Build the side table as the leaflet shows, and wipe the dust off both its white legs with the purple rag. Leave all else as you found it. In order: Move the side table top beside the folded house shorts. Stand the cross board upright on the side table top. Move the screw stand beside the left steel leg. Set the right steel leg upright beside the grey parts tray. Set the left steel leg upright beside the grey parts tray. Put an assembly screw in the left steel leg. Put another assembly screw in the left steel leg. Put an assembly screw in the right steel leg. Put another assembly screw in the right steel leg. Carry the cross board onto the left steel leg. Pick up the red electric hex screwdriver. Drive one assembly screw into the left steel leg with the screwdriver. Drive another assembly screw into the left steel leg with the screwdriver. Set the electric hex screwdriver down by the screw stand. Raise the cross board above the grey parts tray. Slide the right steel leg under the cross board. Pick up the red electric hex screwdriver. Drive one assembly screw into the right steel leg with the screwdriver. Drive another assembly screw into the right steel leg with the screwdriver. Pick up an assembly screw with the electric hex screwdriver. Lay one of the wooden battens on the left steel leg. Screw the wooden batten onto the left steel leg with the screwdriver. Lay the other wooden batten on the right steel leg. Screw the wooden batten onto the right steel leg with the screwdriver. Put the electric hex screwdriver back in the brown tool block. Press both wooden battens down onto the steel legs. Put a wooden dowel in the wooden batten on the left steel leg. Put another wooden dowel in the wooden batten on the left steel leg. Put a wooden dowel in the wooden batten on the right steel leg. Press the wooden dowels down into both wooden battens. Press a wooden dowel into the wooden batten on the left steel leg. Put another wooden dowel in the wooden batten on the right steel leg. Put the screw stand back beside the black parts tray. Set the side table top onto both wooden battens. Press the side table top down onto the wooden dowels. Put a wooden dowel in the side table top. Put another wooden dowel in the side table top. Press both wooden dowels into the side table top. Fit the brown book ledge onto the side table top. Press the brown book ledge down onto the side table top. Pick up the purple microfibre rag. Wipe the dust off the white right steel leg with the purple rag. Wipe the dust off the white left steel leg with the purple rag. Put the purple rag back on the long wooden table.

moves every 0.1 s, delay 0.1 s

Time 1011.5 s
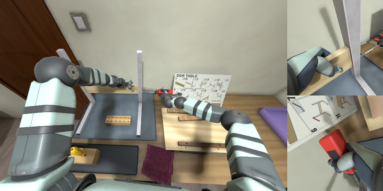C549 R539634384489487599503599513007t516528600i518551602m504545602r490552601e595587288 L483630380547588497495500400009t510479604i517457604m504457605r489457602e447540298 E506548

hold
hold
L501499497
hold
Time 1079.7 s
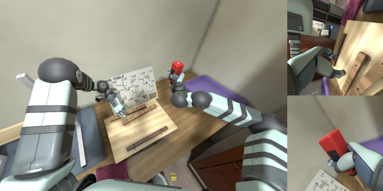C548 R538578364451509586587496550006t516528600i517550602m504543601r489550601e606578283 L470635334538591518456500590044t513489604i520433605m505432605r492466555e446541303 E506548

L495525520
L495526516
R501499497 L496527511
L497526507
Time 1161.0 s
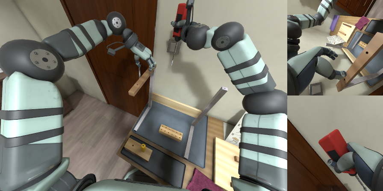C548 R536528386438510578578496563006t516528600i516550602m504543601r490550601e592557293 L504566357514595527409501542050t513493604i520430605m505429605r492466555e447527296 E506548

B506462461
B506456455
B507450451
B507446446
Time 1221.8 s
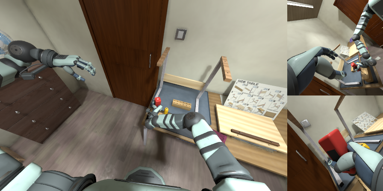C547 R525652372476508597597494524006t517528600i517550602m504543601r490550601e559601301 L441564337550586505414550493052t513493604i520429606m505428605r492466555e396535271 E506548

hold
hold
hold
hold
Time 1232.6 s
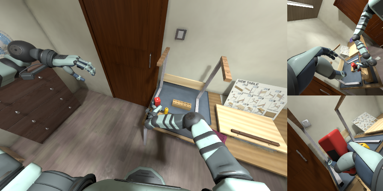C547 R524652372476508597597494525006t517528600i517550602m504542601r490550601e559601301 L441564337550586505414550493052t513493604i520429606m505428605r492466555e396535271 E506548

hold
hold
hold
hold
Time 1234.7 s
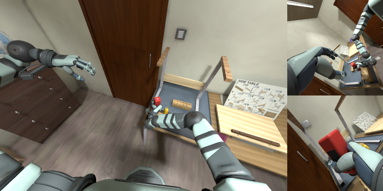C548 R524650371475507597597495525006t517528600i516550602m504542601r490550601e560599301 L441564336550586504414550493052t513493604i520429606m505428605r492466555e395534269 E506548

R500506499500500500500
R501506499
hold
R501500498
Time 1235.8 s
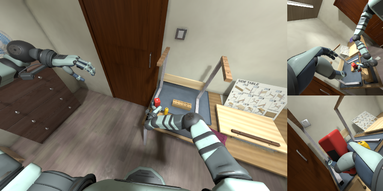C548 R524653371476507597597495525006t517528600i516550602m504542601r490550601e557602300 L441564336550586504414550493052t513493604i520429606m505428605r492466555e395534269 E506548

R501504498
R500506498
R500508498
R501509498
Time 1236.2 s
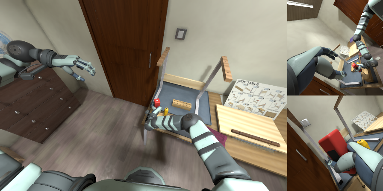C548 R523656371476507597597495525006t517528600i516550602m504542601r490550601e556604299 L441564336550586504414550493052t513493604i520429606m505428605r492466555e395534269 E506548

R501512498
R501514499
R501515498
R500513498
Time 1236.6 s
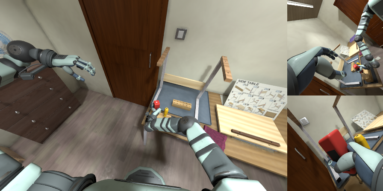C548 R524662371476507597597495525006t517528600i516550602m504542601r490550601e552608297 L441564336550586504414550493052t513493604i520429606m505428605r492466555e395534269 E506548

R500509498
R500504498
hold
hold
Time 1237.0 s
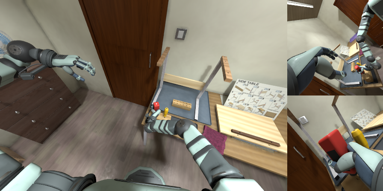C548 R523665371476507597597494525006t516528600i516550602m504542601r490550601e551610296 L441564336550586504414550493052t513493604i520429606m505428605r492466555e395534269 E506548

hold
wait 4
R501500498t502519492i500489496m500498499r500497499
Rt499500500i500499500m500499500r500499500
Rt500499500i500500501m500501500r500501500
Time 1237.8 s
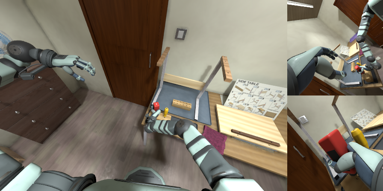C548 R523666371475507597597494525009t516526601i516551602m504543601r490550601e551610296 L441564336550586504414550493052t513493604i520429606m505428605r492466555e395534269 E506548

Ri500499500
Rt500502499i500499499m500501499r500501500
Rt500501500i500499499m500502500r500501500
Rt499497501i500505500m500509501r500507500
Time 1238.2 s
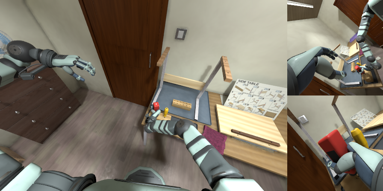C548 R523666371475507597597495525013t516524600i516554603m504545601r490553602e551610296 L441564336550586504414550493052t513493604i520429606m505428605r492466555e395534270 E506548

Rt497490503i500513502m500518503r500512500
Rt496484503i501519502m499520503r500517500
Rt496481502i501522500m499519502r500514500
Rt497481500i502522498m499514501r500512500
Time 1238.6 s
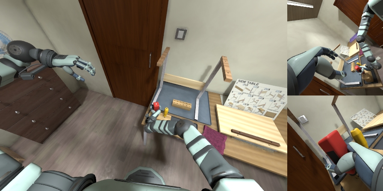C548 R523666371475507597597495525049t513508604i517574605m504566604r490569602e551610296 L441564336550586504414550493052t513493604i520429606m505428605r492466555e395534270 E506548

Rt500489500i502520497m500512501r500510500
Rt501496500i500507500m500509500r500508500
Rt501501501i499496502m500505500
hold
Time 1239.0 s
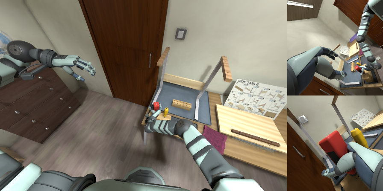C548 R524666371476507597597495525073t512498604i518588604m503579605r490580602e551610296 L441564336550586504414550493052t513493604i520429606m505428605r492466555e395534270 E506548

Ri500494501
hold
Rt500505500i500497501m500498500r500497500
Rt500508500i500497501m500497500r500496500
Rt500507501 Le497504499
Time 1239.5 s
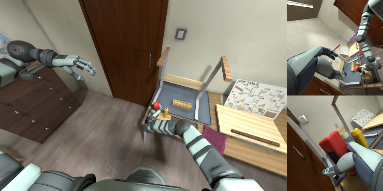C548 R524666371476507597597495525066t513502605i518582606m503578605r490579602e551610296 L441564336550586504414550493052t513493604i520429606m505428605r492466555e395534270 E506548

Rt500506500i500496500m500497500r500496500 Le493506494
Rt500504500i500496500m500497500r500496500 Le490508492
Rt500501500i500498500 Le490509491
Ri500499500m500498500r500497500 Le491509492
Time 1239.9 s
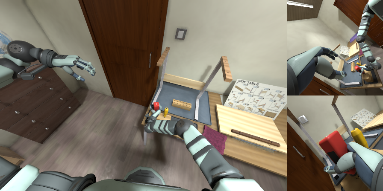C548 R523666371476507597597495525055t513508605i518577606m504575605r490574602e551610296 L441564336550586504414550493052t513493604i520429606m505428605r492466555e393536267 E506548

Rm500498500r500497500 Le492508494
Le492509495
Le493509496
Rt500499499i500501499 Le494509498
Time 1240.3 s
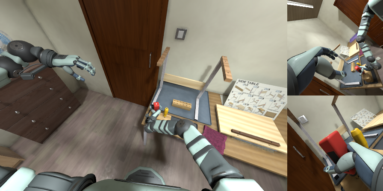C548 R524666371476507597597495525055t513507605i518577606m504573605r490571602e551610296 L441564336550586504414550493052t513493604i520429606m505428605r492466555e388540263 E506548

L502499499e494510499
Le495510501
Rt500501500i500498500m500499500r500498500
Rt500497500i500498500m500503500r500505500 Le496509502
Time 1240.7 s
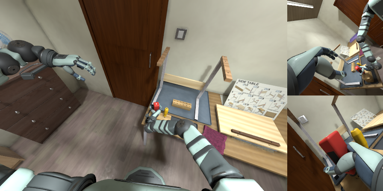C548 R524666371476507597597495525056t513507604i518577605m504572605r490570602e551610296 L441564336550586504414550493052t513493604i520429606m505428605r492466555e386544262 E506548

Rt500496500m500504500r500506500
Rt500493500i500503500m500507500r500509500 Le497509505
Ri500504500 Le498510507
Ri500504500 Le499509508
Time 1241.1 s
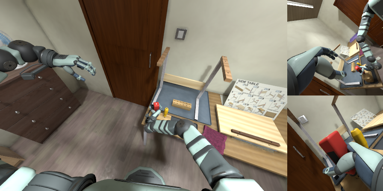C548 R523666371475507597597495525065t513501604i518578605m503579605r490579602e551610296 L441564336550586504414550493052t513493604i520429606m505428605r492466555e385548263 E506548

hold
Rt500499500i500502500 Lt500499500e500506508
R501499498i500501500 L503499501500499500500t500496500i500503500m500504500
R501499496i500499500 L506499505500497501500t500492500i500507500m500507500
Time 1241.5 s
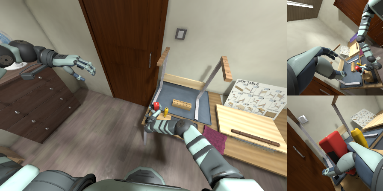C548 R524666371476507597597495525068t513499604i518581605m503580605r490579602e551610296 L441564336550586505414550493051t513492604i520429606m505428605r492466555e384550265 E506548

R503496491 L514499514499491503500t500490500i500510500m500510500
R505492484 L525500526499485505500t500489500i500511500m500511500
R506486480 L531501531499480507500t500490500i499506500m500510500e512491517
R507479478 L532503530499477509500t500497500i499506500m500505500
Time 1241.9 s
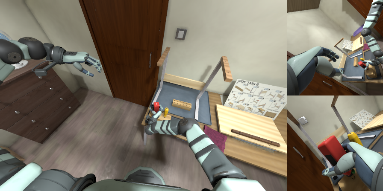C548 R525663365476507597597495525068t512499604i518580605m504580605r490580602e557607298 L450565347542590512414544474026t513480605i520441606m505442605r492466555e388548271 E506548

R507471477 L529505523500475510500t500497500i500505500m500504500
R506465477 L526506516501473510500t500496499i500504499m500503499
R506458479500499499500 L523506511501473511500t502483495i499509497m500509497r500500498
R506451483499498498500e531478501 L522507510501473511500t500499500i500501500m501500500r500501500
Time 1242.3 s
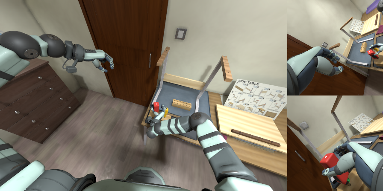C548 R527648356475508596597494526068t512499604i518580605m504580605r490580602e568598300 L460568356520595524424530442013t513473603i520447604m505448604r492466555e394540274 E506548

R508452492496496493500 L523508511501473511500t500495498i500503499m500503499r500500499
R511458502492492486500 L524508512500474512500t499507502i501496501m500496501r500500501
R512462508488489482500 L523508512500474512500m500497501
R512465511486488480500 L522507511500474511500
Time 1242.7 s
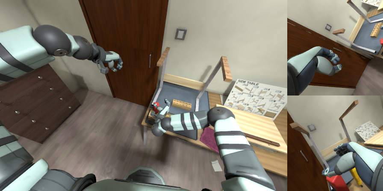C548 R530631355469521593592483535068t512499604i518580605m504580605r490580602e580589299 L468571361496596527445520419012t513472603i520448604m505447604r492466555e405530278 E506548

R512466511486487478500 L515503501499478509500
R511466512485487478500 L505496489498483506500
R508466511485487478500 L498493483498489503500e517492498
R507466510486487478500e518506487 L495494485498495501500
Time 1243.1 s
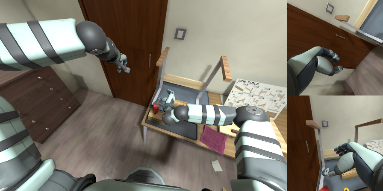C548 R535616361464555576572465560068t512499604i518580605m504580605r490580602e598579290 L471571360476595521470513405017t513475604i520446605m505445605r492466555e425519281 E506548

R509464511487488477500e503495498 L495497491
R510461511486489476500
R510460510486490476500
R511459508486490476500e491453502
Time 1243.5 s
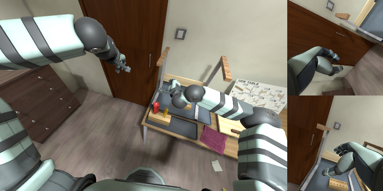C548 R540601365476579556545458578068t512499604i518580605m504580605r490580602e598572290 L470571358476595519472512405017t513476604i520446605m505445605r492466555e425519281 E506548

R510460507485489476500e489444497
R510462505485489477500e485443494
R509464505485488478500e480447492
R508465505484488478500e474450492
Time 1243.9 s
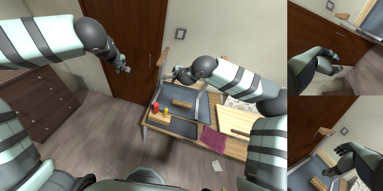C548 R545585368500594535517466593068t512499604i518580605m504580605r490580602e592548288 L470570358476595519472512405017t513476604i520446605m505445605r492466555e425519281 E506548

R508467505484488478500e467456493
R508469505485489480500e463463494
R506475503489492485500e467473496
R503484500494495491500e477484498
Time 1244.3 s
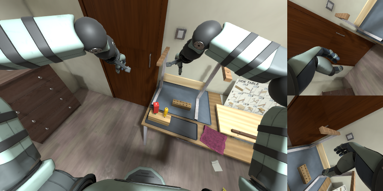C548 R550572370523596516494485599068t512499604i518580605m504580605r490580602e579531284 L470571358476595519472512405017t513476604i520446605m505445605r492466555e425519281 E506548

R502493499497497495500
hold
R501499499
hold
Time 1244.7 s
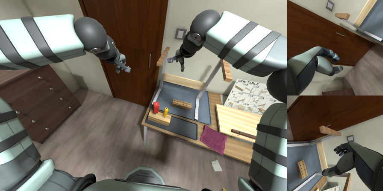C548 R550570370527595514491488599068t512499604i518580605m504580605r490580602e576529284 L470571358476595519471512405017t513476604i520446605m505445605r492466555e425519281 E506548

hold
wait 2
R500500498 L499499499
R500501498
hold
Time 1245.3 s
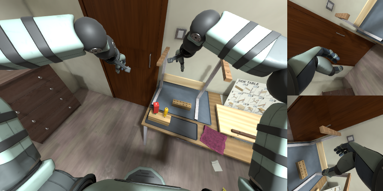C548 R550571370527595514491488599068t512499604i518580605m504580605r490580602e576529284 L470571358476595519471512405017t513476604i520446605m505445605r492466555e425519281 E506548

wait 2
Ri500501500
Rt500498500i501503500m500502500r500494500
Rt500494500i501506500m501505500r500472493
Rt500492499i502507499m501508500r501457473
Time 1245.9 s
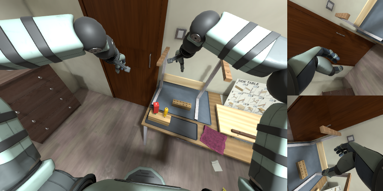C548 R550571370527595514491488599074t512496604i518583605m504582605r490569601e576529284 L470571358476595519471512405017t513476604i520446605m505445605r492466555e425519281 E506548

Rt500493499i502506499m502508500r502464459
Rm501505500r501484465
Rr501497480
hold
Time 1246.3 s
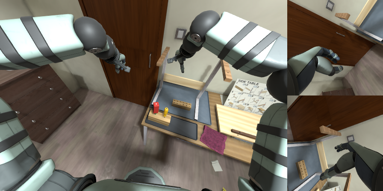C548 R550571370527595514491488599081t512490603i520589604m505589605r491534559e576529284 L470571358476595519471512405017t513476604i520446605m505445605r492466555e425519281 E506548

Rr500500496
hold
Rr500500499
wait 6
B501500499
B507497492
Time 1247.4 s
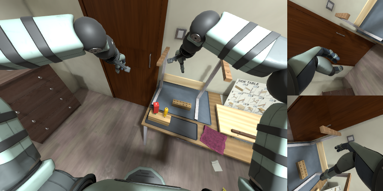C548 R550571370527595514491488599081t512489603i520589604m505589605r492534555e576529284 L470571358476595519471512405017t513476604i520446605m505445605r492466555e425519281 E506548

B517493480
B527489469
B535485460
R505503504 B541482453
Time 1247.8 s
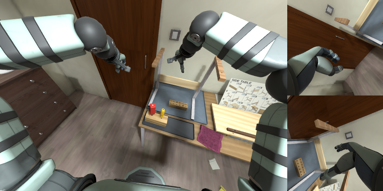C547 R551570371528595515491487599081t512489603i520589604m505589605r492534555e577530287 L471570359476595520471513405017t513476604i520446605m505445605r492466555e427519283 E506548

B544481449
B544481449
B541482452
B535485459
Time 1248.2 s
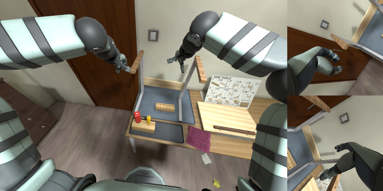C548 R550571370527595514491488599081t512489603i520589604m505589605r492534555e575529283 L470571358476595519471511405017t513476604i520446605m505445605r492466555e425518279 E506548

B528489468
B519492479
B508496490
hold
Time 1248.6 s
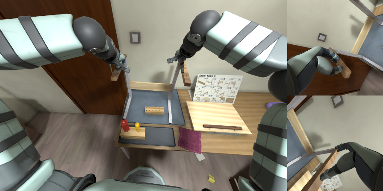C548 R550571369527595514491488599081t512489603i520589604m505589605r492534555e575529282 L470571357476595519471512405017t513476604i520446605m505445605r492466555e423518279 E506548

hold
hold
hold
hold
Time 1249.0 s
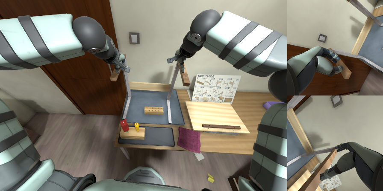C547 R550570370527595514491488599081t512489603i520589604m505589605r492534555e576529285 L470570358476595520472512405017t513476604i520446605m505445605r492466555e425519282 E506548

hold
hold
hold
hold
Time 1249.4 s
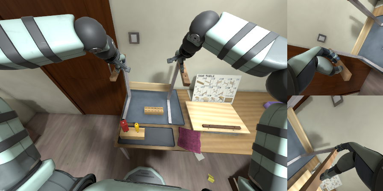C548 R550571370527595514491488599081t512489603i520589604m505589605r492534555e575529283 L470571358476595519471512405017t513476604i520446605m505445605r492466555e424519280 E506548

hold
hold
hold
hold
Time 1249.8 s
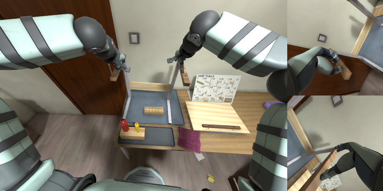C548 R550571370527595514491488599081t512489603i520589604m505589605r492534555e576529284 L470570358476595519471512405017t513476604i520446605m505445605r492466555e425519281 E506548

hold
hold
hold
hold
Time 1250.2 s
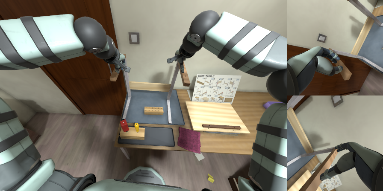C548 R550571370527595514491488599081t512489603i520589604m505589605r492534555e576529284 L470571358476595519471512405017t513476604i520446605m505445605r492466555e425519281 E506548

hold
hold
hold
hold
hold
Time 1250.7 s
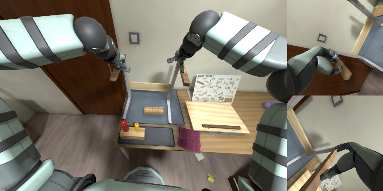C548 R550571370527595514491488599081t512489603i520589604m505589605r492534555e576529284 L470571358476595519471512405017t513476604i520446605m505445605r492466555e425519281 E506548

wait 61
R500502499t500507501i500493501m500497500 L500501499
R501504499t500511501i500490501m500493500e499500500 L499504499
R502510499t500513501i500488501m500491500e501499499 L497510498
R502515499t500512500i500489500m500490500 L496515498
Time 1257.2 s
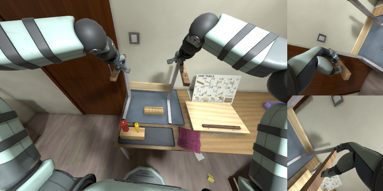C548 R550573370527595514491488599069t513500604i520579605m505583605r492534555e576529284 L470573358476595519471512405017t513476604i520446605m505445605r492466555e424519281 E506548

R503518499t500511500i500489500m500489500 L495518499
R503520499500499500500t500511500i500489500m500489500 L495519499
R504519499t500511500i500490500m500489500 L496518499
R504516498t500511500i500489500m500489500 L496516499
